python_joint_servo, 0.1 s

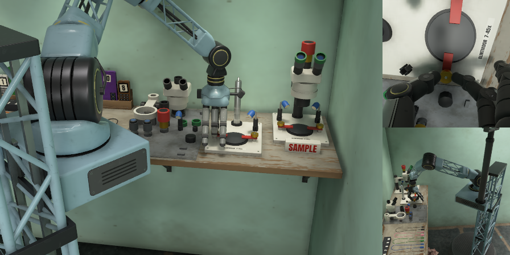R joints -50 63 -47 98 -119 -48 -67, 717 207 50, 0 0 -100, -75 -66 0, 19, tips 0 -23 175, 30 99 175, 0 20 177, -30 99 175. Torso joints 604. Base. Camera -305 -753 717, 62 66 -43, 73 -69 -1
arm.servo_j([-0.868, 1.102, -0.814, 1.710, -2.084, -0.837, -1.176])
arm.gripper.move(0.019)
arm.move_thumb(0.000, -0.023, 0.175)
arm.move_index(0.030, 0.099, 0.175)
arm.move_middle(0.000, 0.020, 0.177)
arm.move_ring(-0.030, 0.099, 0.175)
torso.move(0.604)
base.move(0.000, 0.000, 0.000)

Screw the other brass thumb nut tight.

arm.servo_j([-0.876, 1.107, -0.827, 1.713, -2.070, -0.845, -1.095])
arm.gripper.move(0.004)
arm.move_thumb(0.000, 0.001, 0.166)
arm.move_middle(0.000, -0.014, 0.160)
